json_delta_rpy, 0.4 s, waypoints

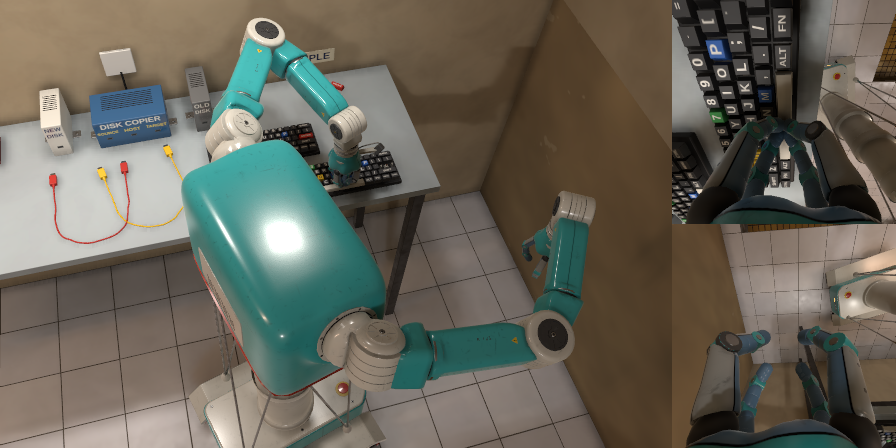R 565 -211 934, 1 0 -100, -45 89 -1, 44, tips 0 -29 123, 29 0 124, 0 29 123, -29 0 123. L 316 255 862, 0 -1 -100, 48 -87 1, 2, tips 0 7 124, 8 0 124, 0 -8 124, -8 0 125. Base. Camera -267 -586 2194, 31 46 -83, 86 -50 5

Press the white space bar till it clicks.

{"right": {"position": {"x": -0.1, "y": 0.0, "z": 0.0}, "thumb": {"thumb_x": 0.0, "thumb_y": 0.4, "thumb_z": -0.1}, "index": {"index_x": 0.1, "index_y": 0.0, "index_z": -0.1}, "middle": {"middle_x": 0.0, "middle_y": -0.4, "middle_z": 0.2}, "ring": {"ring_x": -0.1, "ring_y": 0.0, "ring_z": 0.0}}, "left": {"position": {"x": -1.1, "y": 0.0, "z": -13.6}, "grip": 0.00, "thumb": {"thumb_x": 0.0, "thumb_y": -6.8, "thumb_z": -3.0}, "index": {"index_x": -10.4, "index_y": 0.0, "index_z": -5.3}, "middle": {"middle_x": 0.0, "middle_y": 10.4, "middle_z": -5.3}, "ring": {"ring_x": 10.6, "ring_y": 0.0, "ring_z": -5.5}}}
